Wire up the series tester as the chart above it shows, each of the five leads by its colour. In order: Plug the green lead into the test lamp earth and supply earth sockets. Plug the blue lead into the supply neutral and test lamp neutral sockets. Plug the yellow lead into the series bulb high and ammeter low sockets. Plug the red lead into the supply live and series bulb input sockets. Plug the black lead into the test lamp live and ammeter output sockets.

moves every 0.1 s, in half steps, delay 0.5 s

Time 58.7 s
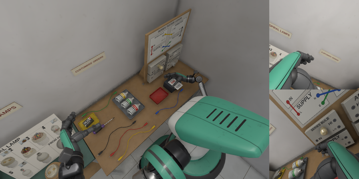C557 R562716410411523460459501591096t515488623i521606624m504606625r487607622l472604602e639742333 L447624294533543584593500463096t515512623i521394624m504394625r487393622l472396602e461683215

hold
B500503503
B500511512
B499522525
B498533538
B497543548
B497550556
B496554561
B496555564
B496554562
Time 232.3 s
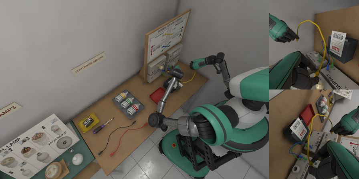C557 R612705442486570570410521461002t515533624i516555625m507545562r490543556l478542551e684723384 L566708425453568556414479453001t512465624i517443626m507455565r490457557l478459552e533710327

R493482553498486498500 L472502547t503484495i502516494
R495488533500492498500 L476498528
R497494514500496500500 L487498513t503486495i502513495r499500499
Lt502491497i501509497
Lt502492498i500507498m500500501
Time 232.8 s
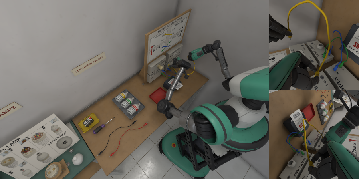C557 R610700463477574563420522445002t515533624i516555625m507545562r490543556l478542551e678710398 L571713450438566542430477432001t513465624i516443626m507455564r490457557l479458551e547707347

Lr500500501l500501501
Lm500500502
Li501509497
R502500500 L498500500498500498500
L496500502
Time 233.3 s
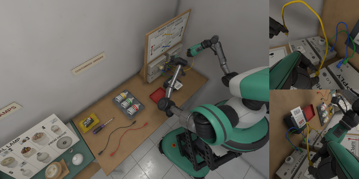C557 R610698467475575562422522442002t515533624i516555625m507545562r490543556l478542551e677706401 L568713454438566543430478432001t512465624i516443626m507455563r490457556l478458551e548706349

L493500509498502496500
L489502513496504496500
L487502513
L489500511
hold
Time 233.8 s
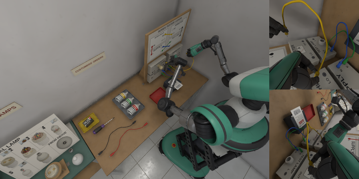C557 R610699467475575562422522442002t515533624i516555625m507545562r490543556l478542551e677706401 L567713454438567542430478432001t512465625i516443626m507455565r490457557l478459552e548705349

L496498502
Lt501490497i502509497
Lt501491497i502508497
Lt501490497i502509497
Lt501488496i501511496m500500499
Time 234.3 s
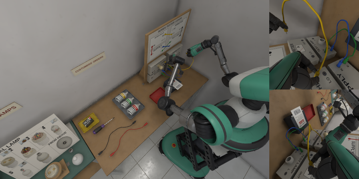C557 R610699467475575562422522442002t515533624i516555625m507545562r490543556l478542551e677706401 L565714457440568542428478434001t513465625i516443626m507455565r490457557l478459552e548704350

L498500502t501487496i501513496r500500499l500499499
L496500502t502485495i502514495m500500498
L496500504t502484494i503516494
L494500505r500499499
L494500505t502485495
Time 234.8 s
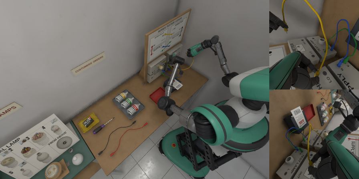C557 R610698467475575562422522442002t515533624i516555625m507545562r490543556l478542551e677706401 L565714457440568542428478434001t513465624i517443626m507455565r490457557l478459552e548704350

L494500505i501515494
hold
hold
L498500502
hold
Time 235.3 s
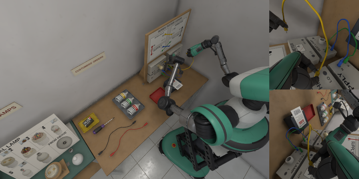C557 R610698467475575562422522442002t515533624i516555625m507545562r490543556l478542551e677706401 L565714457440568542428478434000t512465624i517444626m507455563r490457556l478458551e548703350

hold
Lt501492498i501507498
Lt500499500i500501500
Lt500501500i500499500
Lt500501500i500499500
Lt500502500i500498500
Lt500502500i499497500
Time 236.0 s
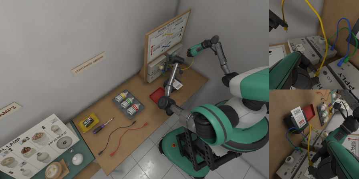C557 R610698467475575562422522442002t515533624i516555625m507545562r490543556l478542551e677706401 L565714457440568542428478434001t512465624i516444626m507455563r490457556l478458551e548703351

Lt501505500i499493499m500501504r500502503l501502502
Lt502503500i499495499r500501503l500501503
Lt503501500m500502505r500502506l501502506
Lt502499500m500500506r500501504l500500504
L502500498l500500502
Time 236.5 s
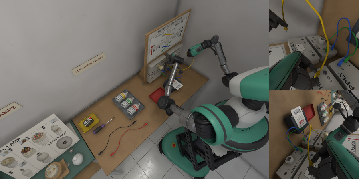C557 R610699467475575562422522442002t515533624i516555625m507545562r490543556l478542551e677706401 L564714458440568542428478434005t512468624i516441626m507455563r490457556l478458551e548703351

L504500496m499499504r500500502l500500502
L507498489r500500502
L510494483500502500500m500500502r500500502
L516492474498502498500m500500502r500500502l501500501
L521490466498502498500
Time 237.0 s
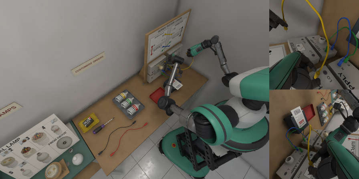C557 R610699467475575562422522442002t515533624i516555625m507545562r490543556l478542551e677706401 L564714458440568542428478434009t514471624i515436625m507457570r490459562l478460556e548703351

L517494464498502498500l501500501
L503500470498504498500r500501501l500501501
L490504479498504498500
L485508485
L487510491
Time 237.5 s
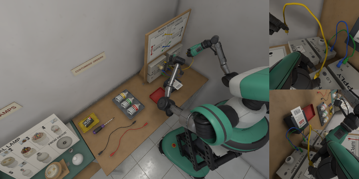C557 R610699467475575562422522442002t515533624i516555625m507545562r490543556l478542551e677706401 L567713454441569542428478435009t514470624i515436625m506457574r490459565l478460559e547705349

L492506497i500501500
hold
hold
Li501503500
hold
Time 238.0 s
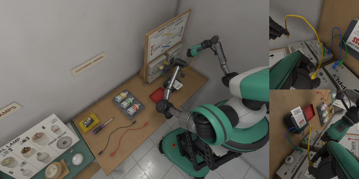C557 R610699467475575562422522442002t515533624i516555625m507545562r490543556l478542551e677706401 L567713448443570543426478437010t514470624i515435625m506457574r490460566l478461560e544707345

Li501504500
Li500504499
hold
L494500499
L490498501
L490498505
L495496509
L495496514i500504499
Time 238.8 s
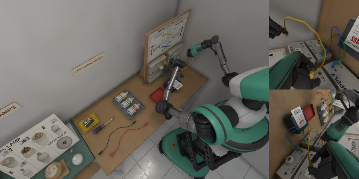C557 R610699467475575562422522442002t515533624i516555625m507545562r490543556l478542551e677706401 L566714448443570543426478437009t514470624i515436626m506456574r490460566l478461560e544707345

L493496517
L490496517
L483496516i499497501
L482496518
L480496518i498493503
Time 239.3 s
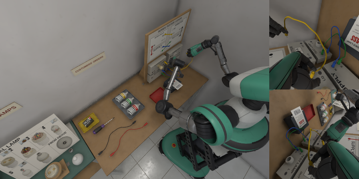C557 R610698467475575562422522442002t515533624i516555625m507545562r490543556l478542551e677706401 L566713448443570543425478437009t514470624i515437625m506456574r490460566l478461560e544706345

L482498518i497491503
L481500516i496488504
L479504514i496486504
L475504512i495485504
L473502513i495483503
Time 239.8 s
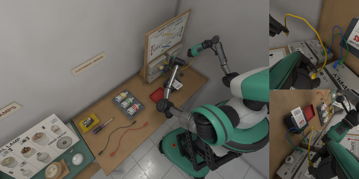C557 R611698467475574562422522442002t515533624i516555625m507545562r490543556l478542551e677706401 L566713450444571543425478438005t514470624i517444623m506456574r490460566l478461560e545705347

L473498513i495482503
Li495482503
L480500518i495483503
Li495483502
Li496490500
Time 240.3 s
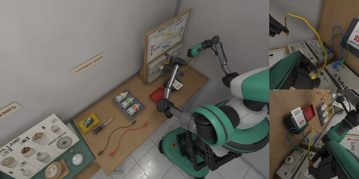C557 R610698466475574562422522442002t515533624i516555625m507545562r490543556l478542551e677706401 L566713450444571543425478438005t514470624i517443624m506456574r490460566l478461560e545705347

Li499502499
Li501511499
Li502513498
Li502512498
Li502512498
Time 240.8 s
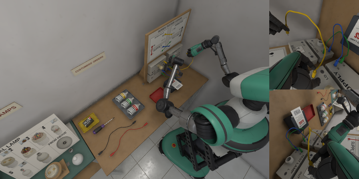C557 R610699467475575562422522442002t515533624i516555625m507545562r490543556l478542551e677706401 L563713452443570543426478437015t515470624i513424627m506456574r490460566l478461560e544705347

Lt500503500i501508498
L499498494
L503498490i501507498
L509494485i501508498
L516488476
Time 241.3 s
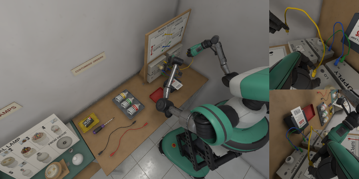C557 R610699467475575562422522442002t515533624i516555625m507545562r490543556l478542551e677706401 L564713452443570543426478437012t514470624i515430626m506457574r490460566l478461560e544705347

L526480457500498498500i501507498
R498500498 L530474435502496498500i501503499
R488512495502498500500 L504480413505488493500i500496501
R473530488504496502500 L470490396509482491500i499495502
R450558480506494501500 L448498388511478489500i499496501e459540403
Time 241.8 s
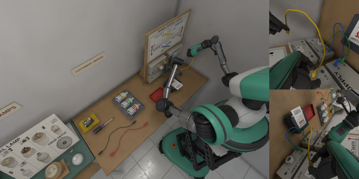C557 R610699467475575562422522442002t515533624i516555625m507545562r490543556l478542551e677706401 L565712451443570543426478437013t514473624i515433625m506456574r490460566l478461560e544705347

R431576474508492503500e502530476 L446500391509478489500i499498500e463534399
R419588473508490503500e502528478 L456500414507482491500
R422584479509490505500e505514488 L471498442506488495500
R430564500504492504500e490494503 L485500471502494498500
R442532527e484468524
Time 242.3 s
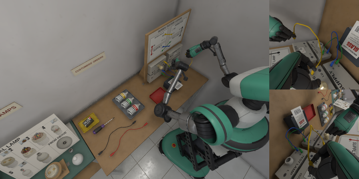C557 R606702466474573563423523441002t515533624i516555625m507545562r490543556l478542551e676709399 L565708432443571541431485430013t514473624i515434625m506456574r490460566l478461560e538712332

R457508534502498502500e482462528
R474500526e488470521
R489496513e495484511
Re499494506
hold
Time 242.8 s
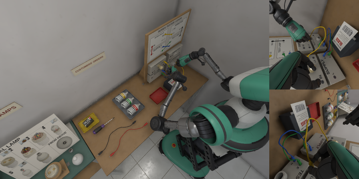C557 R588721463468569564427525437002t515533624i516555625m507545562r490543556l478542551e674710398 L557708415442572539438493422013t514473624i515433625m506456574r490460566l478461560e534715319

R500498502
hold
hold
hold
R498500502
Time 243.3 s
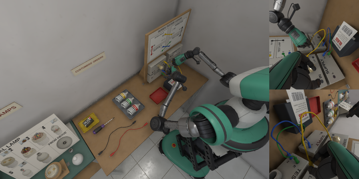C557 R583721467467569565427525437002t515533624i516555625m507545562r490543556l478542551e673706400 L557708415442572539438492422013t514473624i515433625m506456574r490460566l478461560e534715319

R494500505
R489502511498502498500
R487500513e489482511
R489500513e495480512
R495500509e503484510
hold
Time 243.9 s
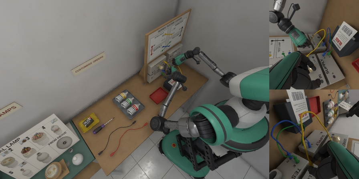C557 R583722468467569565427525437002t515533624i516555625m507545562r490543556l478542551e672705401 L557708415442572539438492422013t514473624i515433625m506456574r490460566l478461560e534715319

R498498502
hold
hold
L500500500
hold
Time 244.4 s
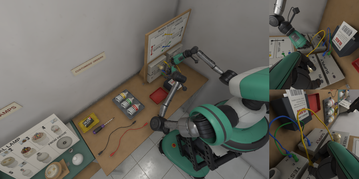C557 R581722471468570564426525437002t516533624i516555625m507545562r490543556l478542551e671701403 L557708416442572539438492422013t514473624i515433625m506456574r490460566l478461560e534715319

hold
R498500502
R496500504
hold
R496500504
R497500506
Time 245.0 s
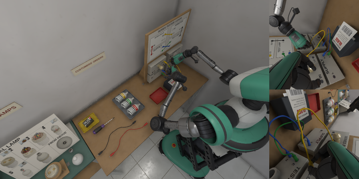C557 R580722471468570564426524437002t516533624i516555625m507545562r490543556l478542551e671701403 L557708415442572539438492422013t514473624i515433625m506456574r490460566l478461560e534715319

R495500507
hold
hold
hold
hold
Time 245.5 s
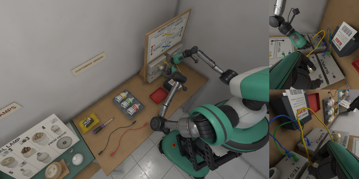C557 R580722471468570564426524437002t517533624i516555625m507545562r490543556l478542551e670701403 L557708415442572539438492422013t514473624i515433625m506456574r490460566l478461560e534715319

Rt500507498i501493498
Rt501500500i500499500
Rt500499500i500501500
Rt500498500i500501500
Rt499498500i500502500
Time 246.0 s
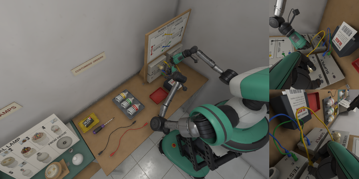C557 R580722472468570564426524437002t517533624i516555625m507545562r490543556l478542551e670700403 L557708415442572539438492422013t514473624i515433625m506456574r490460566l478461560e534715319

Rt499498500i499503500
Rt500498500
Rt499499500i499505499m500499505r500498504l500498504
Rt499500500m500499504r500499503l500499503
Rm499499507r500498506l501498506
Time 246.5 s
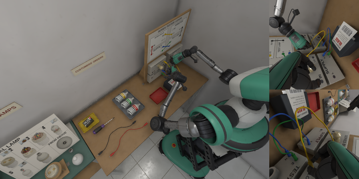C557 R579722472468569564426525437006t517531624i516557626m507545562r490543556l478542551e669700403 L557708416442572539438492422013t514473624i515433625m506456574r490460566l478461560e534715319

R502500498i500502500m499500504r500499504l500500503
R506500495r500500504l500500503
R511498491t499500500m500500502r500500502l500500502
R517494486m500500502r500500502
R522492482m500500502r500500502
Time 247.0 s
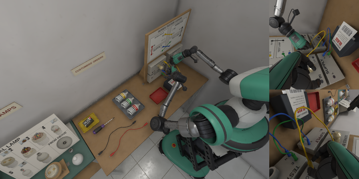C557 R579722472468569564426525437009t516529624i515563625m507544567r490541560l478540555e669700403 L557708415442572539438492422013t514473624i515433625m506456574r490460566l478461560e534715319

R530490477m500500502r500500502l501500501
R532494481m500500502
R532498495500500502500m500500502r500499501l501499501
R527504508m500500502
R519508512
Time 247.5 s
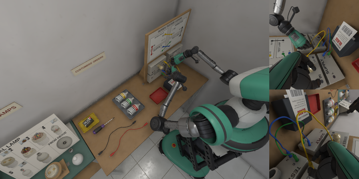C557 R582721469468569564426525437010t515529624i515564625m506543571r490541565l478540558e673703403 L557708416442572539438492422013t514473624i515433625m506456574r490460566l478461560e534715319

R509508511
R503506508
hold
Ri500498500
hold
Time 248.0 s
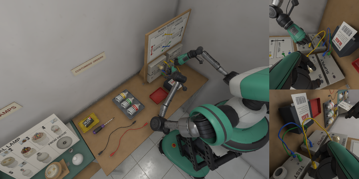C557 R589721468467569565426524437010t515529624i515564625m506543574r490540566l479539560e679705401 L557708415442572539438492422013t514473624i515433625m506456574r490460566l478461560e534715319

hold
hold
Ri500497500
R500502504
R499502506
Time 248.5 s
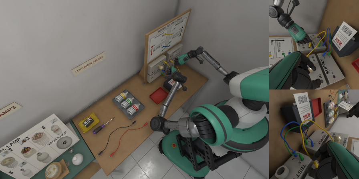C557 R590722469467569564426524437010t515529624i515565625m506543574r490540566l479539560e679705402 L557708415442572539438492422013t514473624i515433625m506456574r490460566l478461560e534715319

R497500508
R493498509
R489496509
R485494509502500500500i499498500
R483494512
R483494516i498501500
R483494516i498504500
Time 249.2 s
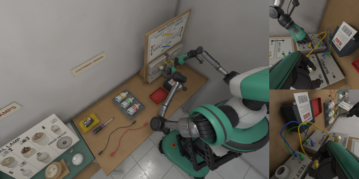C557 R589722470467569564426524437009t515529624i516564626m506543574r490540566l479539560e679705402 L557708415442572539438492422013t514473624i515433625m506456574r490460566l478461560e534715319

R483494516i497505501
R485496515i497507501
R485498513i496509502
R487500515i496510502
R491502513i496510502
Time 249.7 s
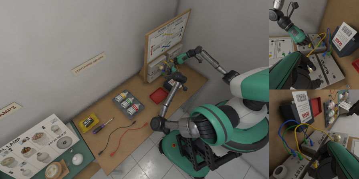C557 R587721470468570564427524436006t515529624i517558624m506543574r490540566l479539560e676703403 L558707415442572539438492422013t514473624i515433625m506456574r490460566l478461560e534715319

R495500512i496511503
R495498514i496512503
Ri496512502
R491498511i496512502
hold
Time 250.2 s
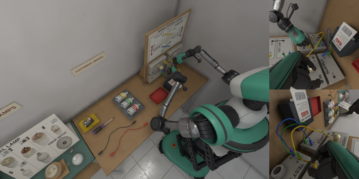C557 R586721471468570564427525436007t515529624i516559624m506543574r490540566l479539560e675702403 L558707415442572539438492422013t514473624i515433625m506456574r490460566l478461560e534715319

hold
R487500509i496512502
hold
hold
R494500501t500498500i496516501
R501498492t500497501i496518501
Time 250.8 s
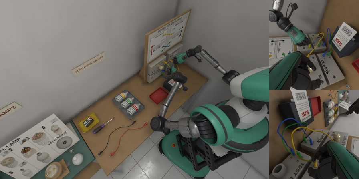C557 R587720471468570564427525436008t515529624i515562625m506543574r490540566l479539560e675702403 L558707415442572539438492422013t514473624i515433625m506456574r490460566l478461560e534715319

R507494483
R514486475i496515500
R532478457500506502500i499502500
R545470444498510502500i501491499
R536478457498508502500i502488499
R516490482
hold
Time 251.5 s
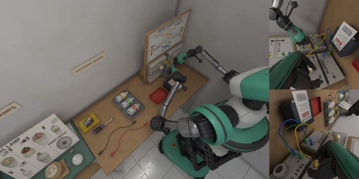C557 R588720469467569565427525437019t515527625i513577627m506543574r490540566l479539560e679704402 L557708416442572539438492422013t514473624i515433625m506456574r490460566l478461560e534715319

hold
hold
hold
hold
R502496500
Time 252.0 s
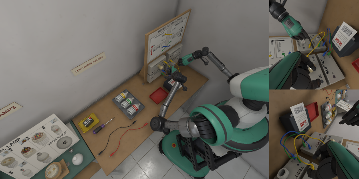C557 R595715461469569566423523440015t515526625i515569625m506543574r490540566l479539560e687708399 L557708415442572539438492422013t514473624i515433625m506456574r490460566l478461560e534715319

hold
hold
R500500498
hold
hold
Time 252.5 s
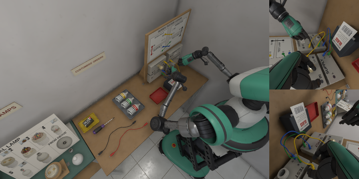C557 R595715461469569566423523440014t515526625i515568625m506543574r490540566l479539560e687708400 L557708415442572539438492422013t514473624i515433625m506456574r490460566l478461560e534715319

Re489510495
Re468524483
Re451534470
Re441534465
Re438530463
Re436526464
R500500500e451516472
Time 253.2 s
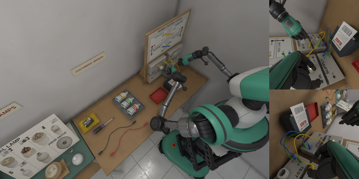C557 R595715461469569566423523440014t515526625i515568625m506543574r490540566l479539560e685710398 L557708415442572539438492422013t514473624i515433625m506456574r490460566l478461560e534715319

hold
hold
hold
R532490481498522504500e541518490
R563480462497544508500e580530479
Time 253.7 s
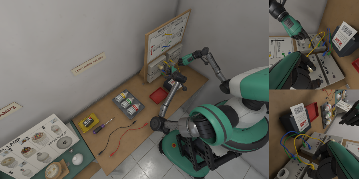C557 R595715461469569566424523440014t515526625i515568625m506543574r490540566l479539560e670717390 L557708415442572539438492422013t514473624i515433625m506456574r490460566l478461560e534715319

R580476449495554511500e583538464
R578474449495554511500
R574478451495554511500
R570478455495552511500
R555482465497540508500
